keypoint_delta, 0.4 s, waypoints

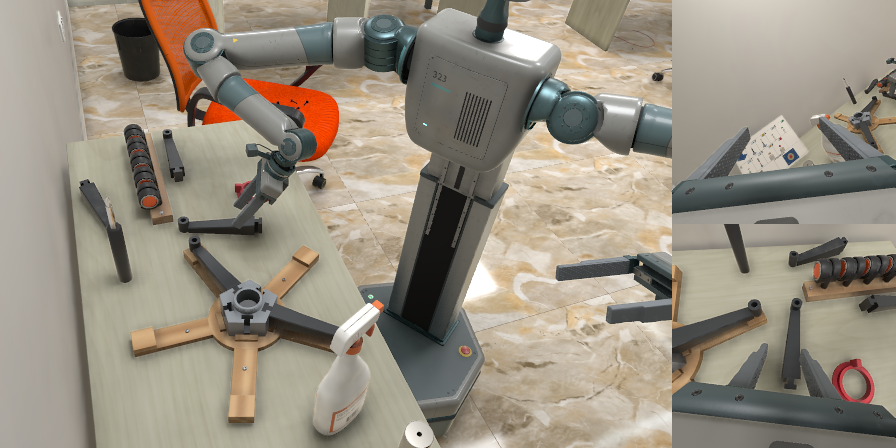R -152 1010 1085, -53 85 -3, -6 0 100, 60. L 433 626 555, -99 7 -15, -11 41 90, 128. Base. Camera 1092, 6 68 73, 100 -9 0

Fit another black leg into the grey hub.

R493516524492495498489495498 L500500500499501499500500499 B500500500
